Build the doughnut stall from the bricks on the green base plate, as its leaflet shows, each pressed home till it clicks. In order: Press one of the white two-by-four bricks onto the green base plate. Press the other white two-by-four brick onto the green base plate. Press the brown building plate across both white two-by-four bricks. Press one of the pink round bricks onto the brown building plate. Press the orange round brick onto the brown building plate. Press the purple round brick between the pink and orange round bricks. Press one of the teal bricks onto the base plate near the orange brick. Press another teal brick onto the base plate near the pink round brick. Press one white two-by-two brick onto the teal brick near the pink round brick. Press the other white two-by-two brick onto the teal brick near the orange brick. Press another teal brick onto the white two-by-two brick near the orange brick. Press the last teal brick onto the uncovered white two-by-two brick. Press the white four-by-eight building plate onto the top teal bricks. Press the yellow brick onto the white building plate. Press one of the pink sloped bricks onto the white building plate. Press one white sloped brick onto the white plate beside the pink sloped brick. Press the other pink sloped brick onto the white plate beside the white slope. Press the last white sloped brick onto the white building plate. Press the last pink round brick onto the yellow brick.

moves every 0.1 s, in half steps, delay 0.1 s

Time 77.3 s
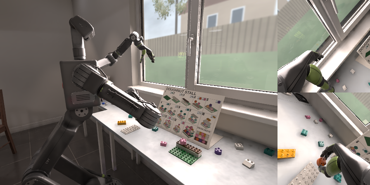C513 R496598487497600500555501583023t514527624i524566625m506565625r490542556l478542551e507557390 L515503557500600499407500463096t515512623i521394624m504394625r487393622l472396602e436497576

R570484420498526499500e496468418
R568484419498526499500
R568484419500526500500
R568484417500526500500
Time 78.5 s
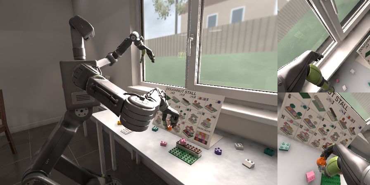C513 R542591434498600501592501540023t515527624i524566625m506565625r490543556l478542551e494536350 L515502557500600500407500463096t515512623i521394624m504394625r487393622l472396602e436497576

R568508419499522498500
R565516420499522498500
R562520424499522498500
R549524441499516498500
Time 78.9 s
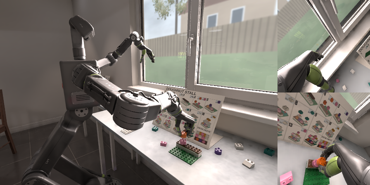C513 R557594417499600501597501524023t515527624i524566625m506565625r490543556l478542551e491533346 L515502557500600500407500463096t515512623i521394624m504394625r487393622l472396602e436497576

R532528459499510498500
R514522479498506499500
R504512493
hold
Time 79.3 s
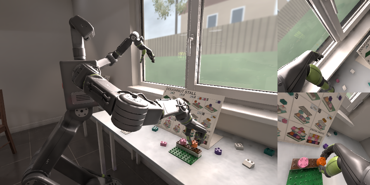C513 R564600409500600500598500517023t515527624i524566625m506565625r490543556l478542551e491535346 L516502557500600500407500463096t515512623i521394624m504394625r487393622l472396602e436497576

hold
R498498501
hold
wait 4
R497496503
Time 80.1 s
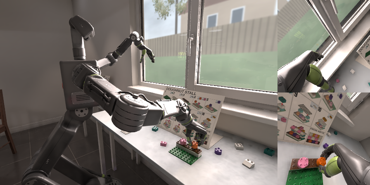C513 R564600409500600500598500517023t515527624i524566625m506565625r490543556l478542551e491535347 L515502557500600500407500463096t515512623i521394624m504394625r487393622l472396602e436497576

hold
hold
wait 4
R498504501500498500500
R499510502500496500500t505531488
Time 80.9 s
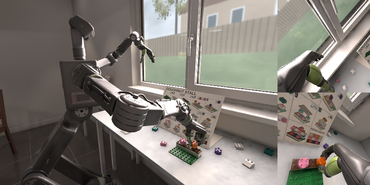C513 R564600409500600500598500517023t515527624i524566625m506565625r490543556l478542551e491535347 L515502557500600500407500463096t515512623i521394624m504394625r487393622l472396602e436497576

R498510501
R498508501
R502504501
R504500501
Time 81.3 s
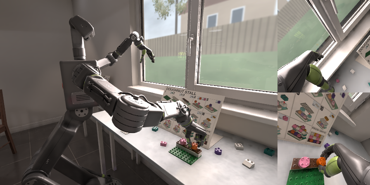C513 R564602410500600500598500519023t516527624i524566625m506565625r490543556l478542551e492536347 L515502557500600500407500463096t515512623i521394624m504394625r487393622l472396602e436497576

R499498504
R492498506
R489498501
R491498493
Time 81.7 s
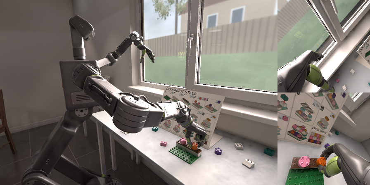C513 R564603410500600500598500519023t516527624i524566625m506565625r490543556l478542551e492536348 L515502557500600500407500463096t515512623i521394624m504394625r487393622l472396602e436497576

R498498491
R502500492
R503510497
R499520502499500502500
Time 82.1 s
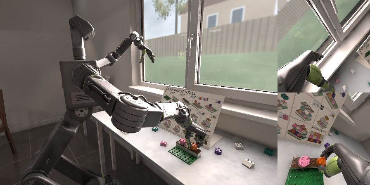C513 R564603409500600500598500519023t516527624i524567625m506565625r490543556l478542551e491536347 L515502557500600500407500463096t515512623i521394624m504394625r487393622l472396602e436497576

R496522501
R496522501
R496520501499498504500t502531488
hold
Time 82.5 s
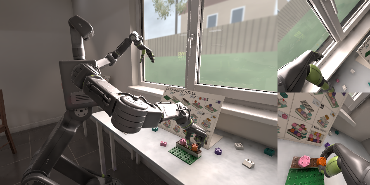C513 R564604409500600500598500519023t516527624i524566625m506564625r490543556l478542551e491537347 L515502557500600500407500463096t515512623i521394624m504394625r487393622l472396602e436497576

hold
R496510501500500500500t502525492i499489497m499489496
R496500499501500498500t500509498i500496499m500496499
R498498499t500499500i500501500m500501500
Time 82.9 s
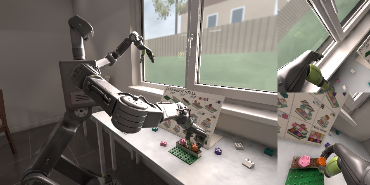C513 R564604409500600500598501519023t516527624i524566625m506564625r490543556l478542551e492536347 L515502557500600500407500463096t515512623i521394624m504394625r487393622l472396602e436497576

R498494501t500497500i499503500m501503500
R496478501t500496500i499505500m500505500
R502462499t500498500i500503500m500503500r500499502l500499501
R524454496502502501500t500493500i500508500m500508500r500500503l501498502
